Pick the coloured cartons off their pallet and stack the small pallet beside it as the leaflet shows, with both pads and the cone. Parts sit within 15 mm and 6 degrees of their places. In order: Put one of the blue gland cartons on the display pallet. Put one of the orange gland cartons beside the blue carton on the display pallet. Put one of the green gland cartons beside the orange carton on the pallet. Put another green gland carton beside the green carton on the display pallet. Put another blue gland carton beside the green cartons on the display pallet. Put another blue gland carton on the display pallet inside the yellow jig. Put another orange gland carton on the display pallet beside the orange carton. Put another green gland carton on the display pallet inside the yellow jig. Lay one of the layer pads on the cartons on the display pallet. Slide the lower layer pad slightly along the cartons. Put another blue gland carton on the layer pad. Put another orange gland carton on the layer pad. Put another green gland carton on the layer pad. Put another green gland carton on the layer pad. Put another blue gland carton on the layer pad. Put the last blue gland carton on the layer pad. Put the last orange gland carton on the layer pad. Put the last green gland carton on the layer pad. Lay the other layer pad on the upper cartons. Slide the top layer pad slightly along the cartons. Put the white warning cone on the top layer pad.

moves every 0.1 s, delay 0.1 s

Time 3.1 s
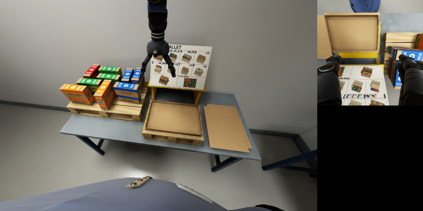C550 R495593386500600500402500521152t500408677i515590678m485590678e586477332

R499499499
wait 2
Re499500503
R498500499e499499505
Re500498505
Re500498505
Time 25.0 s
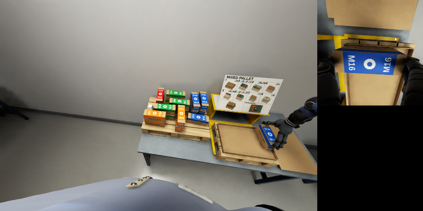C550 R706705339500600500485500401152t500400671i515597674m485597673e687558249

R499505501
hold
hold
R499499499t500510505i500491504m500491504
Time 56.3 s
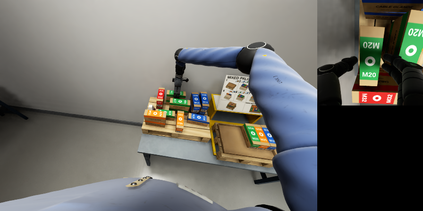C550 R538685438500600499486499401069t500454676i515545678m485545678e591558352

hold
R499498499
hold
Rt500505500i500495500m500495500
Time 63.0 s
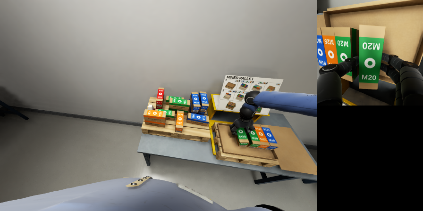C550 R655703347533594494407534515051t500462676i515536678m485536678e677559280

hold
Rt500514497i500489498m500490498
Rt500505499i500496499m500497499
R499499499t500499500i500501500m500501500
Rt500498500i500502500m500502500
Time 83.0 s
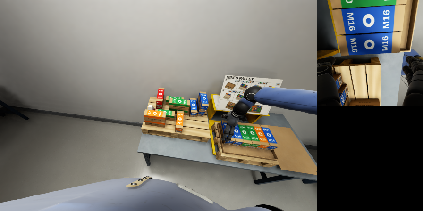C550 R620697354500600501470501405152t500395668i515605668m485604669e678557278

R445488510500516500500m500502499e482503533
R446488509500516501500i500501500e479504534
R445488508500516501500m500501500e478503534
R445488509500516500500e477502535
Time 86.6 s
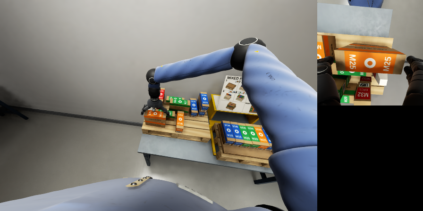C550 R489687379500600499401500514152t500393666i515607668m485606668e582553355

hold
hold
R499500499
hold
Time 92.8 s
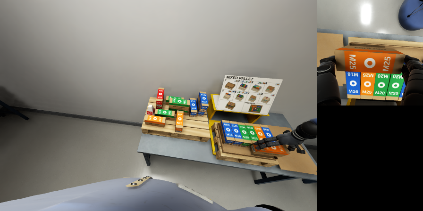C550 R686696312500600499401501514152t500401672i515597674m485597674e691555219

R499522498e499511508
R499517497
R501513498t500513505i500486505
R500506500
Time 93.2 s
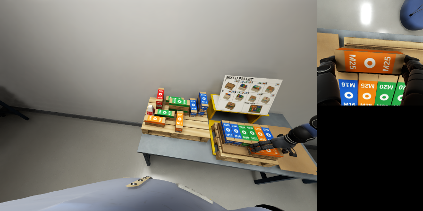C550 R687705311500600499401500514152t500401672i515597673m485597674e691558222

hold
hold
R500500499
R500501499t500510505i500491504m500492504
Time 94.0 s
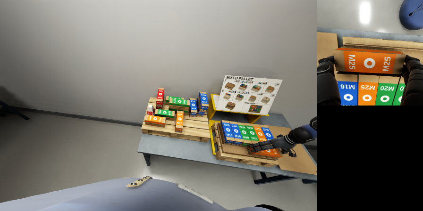C550 R687706312499600500401499514152t500397670i515598673m485599673e691558221

R497483501t500498498i500502498m500502498
R492471503t500498498i500502498m500502498
R478470512t500498498i500503498m500504497
R464476523t500497498i500504498m500505497
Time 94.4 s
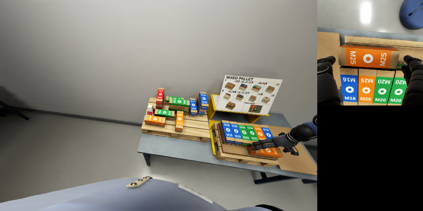C550 R683697314500600501401500514152t500395668i515601671m485601671e690557220

R455483530i500504498e499496537
R453489532t500498499i500504498m500503498e497497543
R453491533m500502499e496497544
R452492531i500502499
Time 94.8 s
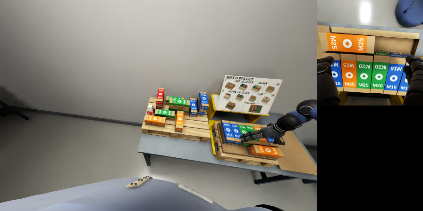C550 R665692327501600500401501514152t500393666i515605668m485605668e690555235

R452491531500501501500
R452490530
R452491531e489499547
R451491532500500500500e487498548
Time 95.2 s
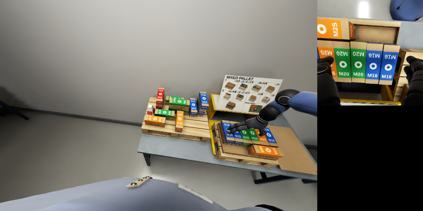C550 R645688341501600500401501516152t500392666i515606668m485606668e686554254

R452491532e485499548
R452492531e484500545
R452491531
R452491531
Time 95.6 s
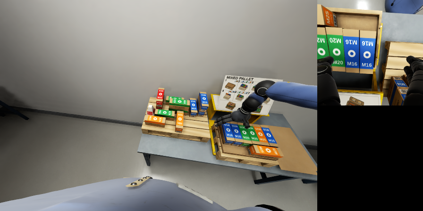C550 R626686354501600499401501516152t500392666i515606668m485606668e680554274

R452491531e478499545
R453491531e476498544
R453490532501501500500e475498545
R452491531e473500543
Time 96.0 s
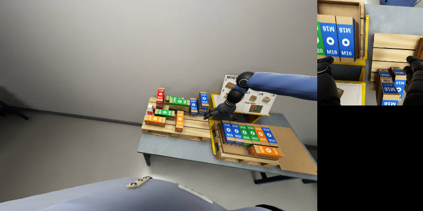C550 R606682368501600500401501516152t500392666i515606668m485606668e669552294

R452491530e472500542
R452492530e470501541
R453491531e468501539
R452491531e465501538
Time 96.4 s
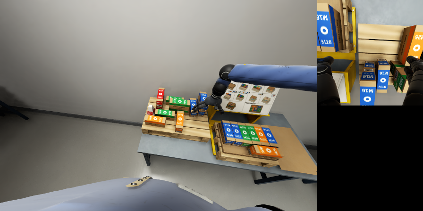C550 R587679381501600500401501517152t500392666i515606668m485606668e656552311

R452491531e464501537
R453491531500501500500e462500536
R453491531e460498535
R452491531e456486535
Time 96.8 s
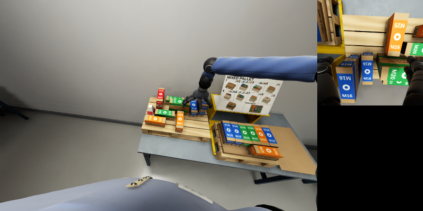C550 R567676395501600499402501518152t500392666i515606668m485606668e640551327

R452491531e454487533
R453490531e454495530
R456492528e460501525
R462492524e465499520
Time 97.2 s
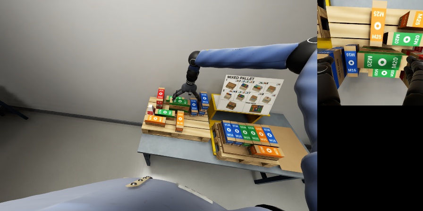C550 R549673408501600499402501517152t500392666i515606668m485606668e621547340

R477496513
R491498504
hold
hold
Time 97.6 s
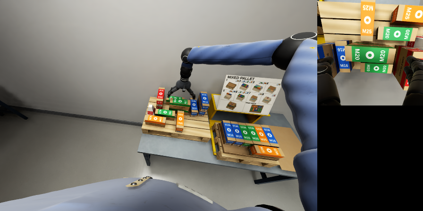C550 R543671412501600499402501517152t500392666i515606668m485606668e615546343

hold
hold
R498511499
R499522498501500501500
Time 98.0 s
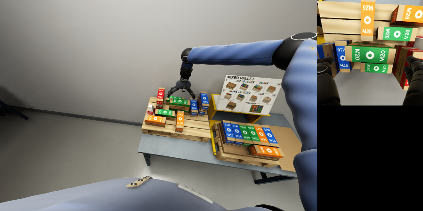C550 R543673412501600500402501517152t500392666i515606668m485606668e615547343

R499528497
R500524499
R499522499
R498518499
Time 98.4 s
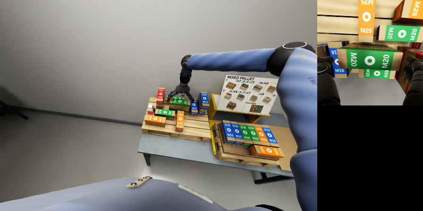C550 R543684411500600500402500517152t500392666i515606668m485606668e615554343

R498510499
hold
hold
hold
hold
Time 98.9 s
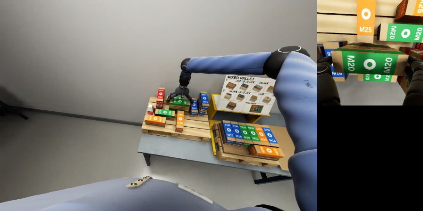C550 R543687411500600500402500517152t500392666i515606668m485606668e615556343

Rt500503502i500497503m500496503
Rt500503503i500496503m500495504
Rt500503503i500495504m500495504
Rt500504503i500494504m500495504
Rt500506504i500495504m500494504
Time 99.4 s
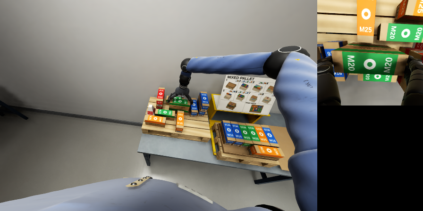C550 R543687412500600500402500517152t500395669i515602672m485602672e615556343

Rt500504502i500497501m500496502
Rt500510505i500493503m500491503
Rt500517507i500487504m500487505
R499497498t500519508i500486506m500485506
R503488494e504491499
R509479489m500486506e513485494
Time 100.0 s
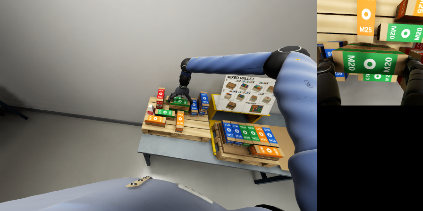C550 R543686411500600500402500517152t500400671i515598673m485599673e615555343

R521481478t500515507
R532490467i500487505
R538496462
R539498462
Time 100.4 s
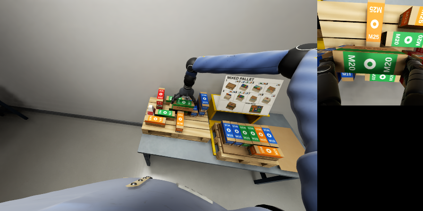C550 R554682401500600501402500517152t500400671i515598673m485598673e631552334

R538500462e539497471
R537499463499499500500
R536498463
R537499462
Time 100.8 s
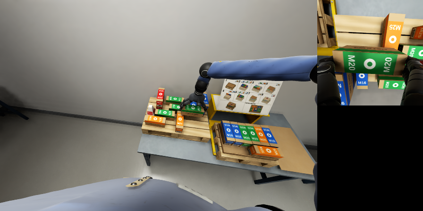C550 R567682387499600501401499517152t500400671i515597673m485598673e643551324

R538499462
R538499462
R538499462
R537499462
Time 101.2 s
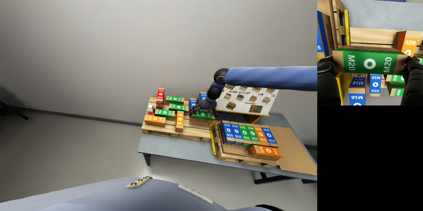C550 R586683369499600501401499516152t500400671i515597673m485598673e662551304

R537498462
R538498462e527493457
R538499462e525491457
R537499463
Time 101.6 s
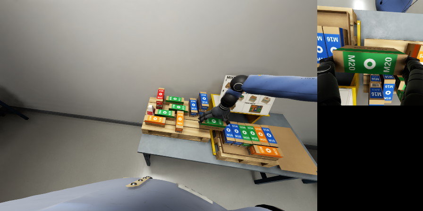C550 R602683353499600501401499516152t500400671i515597673m485598673e674549285

R537499462499499499500
R538499461
R538498462
R538499462
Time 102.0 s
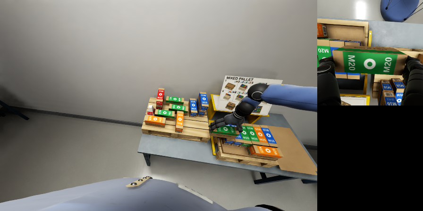C550 R618684338500600500401500515152t500400671i515597673m485598673e684551263

R537499462e515502443
R536499463e513501443
R534498466e510503447
R528498471e507503455
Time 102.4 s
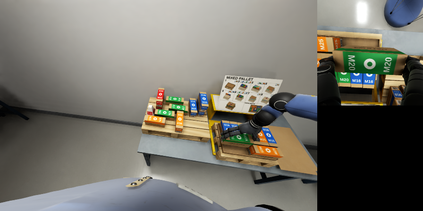C550 R634683322500600500401500515152t500400671i515597673m485598673e689551240

R515498483
R505498494
hold
hold
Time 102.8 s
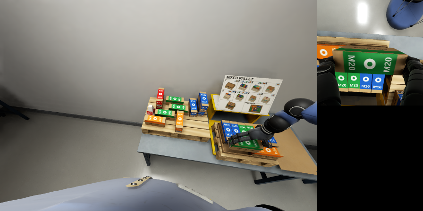C550 R640683317500600500401500516152t500400671i515597673m485598673e690551234

R500499502
R501503503500500499500
R499512504500500496500t500515506
R495522503499500492500
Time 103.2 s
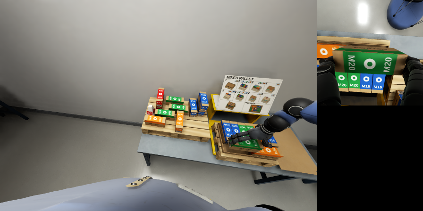C550 R641685318501600500401501516152t500400671i515597673m485598673e690552237

R493528503499500490500
R492528503499500491500
R494524501500500494500
R497519498e498515506
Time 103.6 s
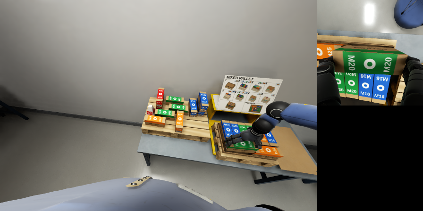C550 R639697319513599497402513515152t500400671i515597673m485598673e687556252

R499515497e499515499
R499512497
R498506499
hold
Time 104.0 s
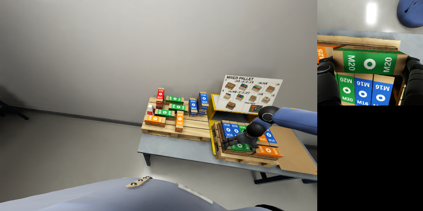C550 R639704319514599498402514515152t500400671i515597673m485597673e687560253

hold
Rt500507504i500495503m500493503
Rt500501500i500501500m500501500
R499499499t500499499i500502499m500502499
R499497499t500498498i500502498m500503498
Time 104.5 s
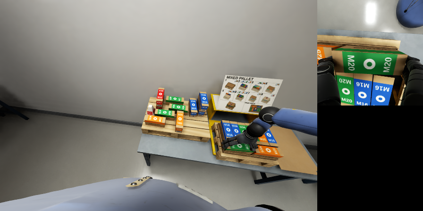C550 R639704319513599498402513515152t500398670i515598673m485598673e687560252

R498489499t500497498i500502498m500503498
R498480500t500494495i500507495m500508494
R498474499t500494496i500508495m500508494
R499474499t500495497i500507495
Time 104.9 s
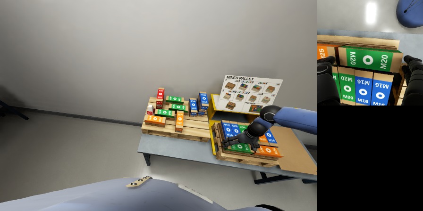C550 R639700319514599499402514515152t500395667i515602670m485603670e687558251

R499482499i500504497
Rm500502499
hold
Ri500501500
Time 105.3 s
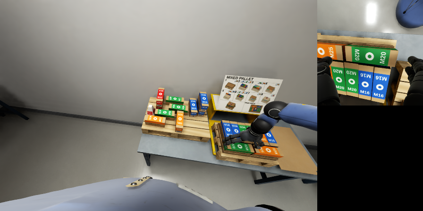C550 R639693319514599499402514515152t500390664i515608666m485609666e688556249

R499497500500501500500t500504503i500498502m500495503
R499491499502503503500t500512509i500489508m500487509
R499485498504505506500i500488509
R501480496506507508500t500512508i500488508m500489508
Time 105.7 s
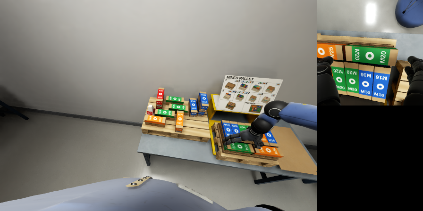C550 R639691318511599500402511519152t500396669i515604670m485603670e689556242

R502478494508509509500t500513506i500488507m500489506
R502482493509512507500t500512503i500487504m500488504
R502487493509514504500t500509502i500488503m500488503
R501491493509514502500t500503500i500489501m500489501
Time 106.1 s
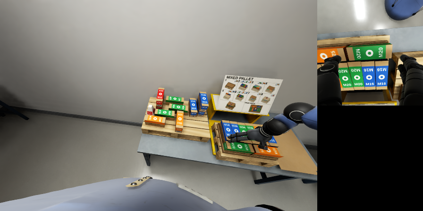C550 R640684317502599510406498534152t500412677i515588678m485589678e691555224

R502492492509515501500t500499500i500488500m500488500
R502492490509515501500t500501500i500489500m500489500
R502492490510514502500t500510500i500489500m500489500
R502492489510514503500t500511500i500489500m500489500
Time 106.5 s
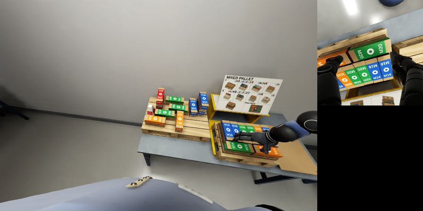C550 R641681314504597522415491553138t500414677i515574678m485574678e691556208

R503492489509514503500t500511500i500489500m500489500
R502494491508511502500t500509500i500489500m500489500
R501495494506508502500t500509500i500488500m500489500
R500497497504505501500t500509500i500488500m500489500
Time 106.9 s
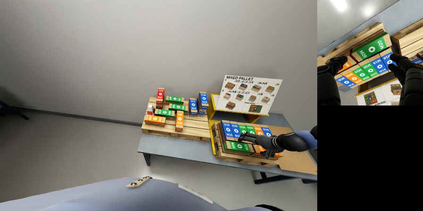C550 R642679311505594533427481565111t500428677i515561678m485561678e689556195

Rt500509500i500488500m500489500
Rt500510500i500488500m500488500
Rt500510500i500488500m500488500
Rt500510500i500488500m500488500
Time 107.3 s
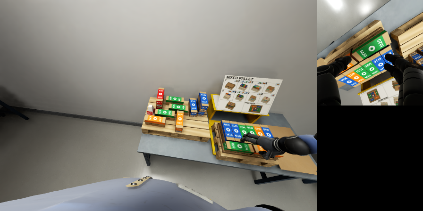C550 R643678311506594535429479567086t500439677i515547678m485548678e689556194

Rt500510500i500488500m500488500
Rt500510500i500488500m500488500 B500498500
Rt500511500i500488500m500487500 B500495499
Rt500512500i500494500m500494500 B500491498
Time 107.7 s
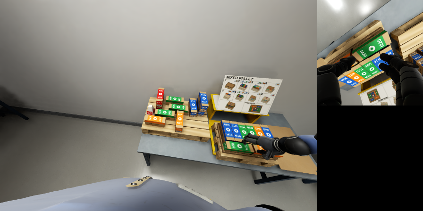C550 R643678311506593535429479567059t500451677i515533678m485533678e689556193

Rt500512500i500495500m500494500 B501488498
Rt500513500 B501485497
Rt500513500 B501481496
Rt500504499i500496499m500496499 B501478495
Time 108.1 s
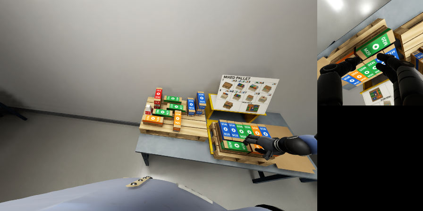C550 R643678311506594535429479567038t500466677i515526678m485526678e690556193

Rt500502500i500499500m500499500 B501475495
Rt500502500 B501472494
Rm500501500 B501469494
B501467493
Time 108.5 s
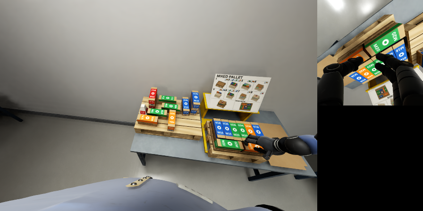C550 R643678311506593535429479567031t500471677i515525678m485525678e691556193

B501465493
B501463492
B501461492
B502459491
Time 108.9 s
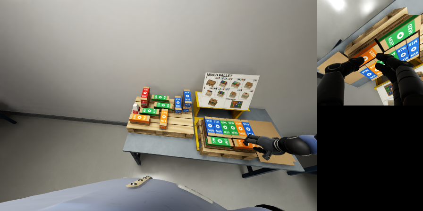C550 R643678311506594535429479567030t500472677i515525678m485525678e689556193

B502457491
B501456491
B501456491
B502455491
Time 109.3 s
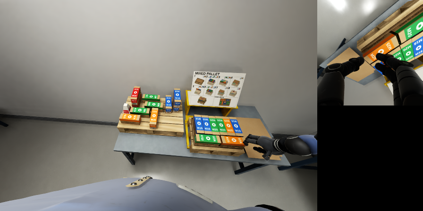C550 R643678311506594535429479567030t500473677i515525678m485525678e691556192

B502455490
B501455490
B501455491
B502455491
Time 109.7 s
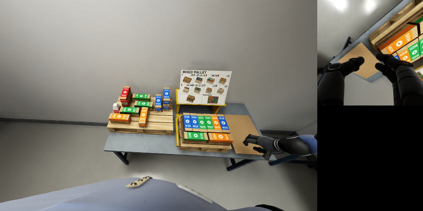C550 R643678311506594535429479567030t500473677i515525678m485525678e691556192

B502456490
B501457491
B501458492
B502460492
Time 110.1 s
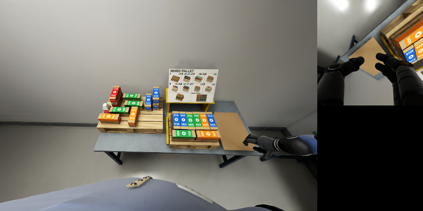C550 R642678311506594535429479567030t500473677i515525678m485525678e690556193

B502462491
B501463492
B501465493
B501468493
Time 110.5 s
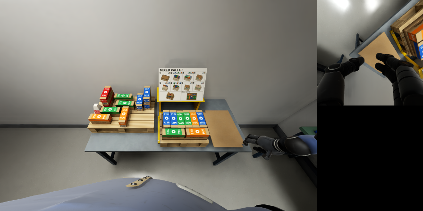C550 R642678311506593535429479567030t500473677i515525678m485525678e690556193

B501471494
B501473495
B501476495
B501479495
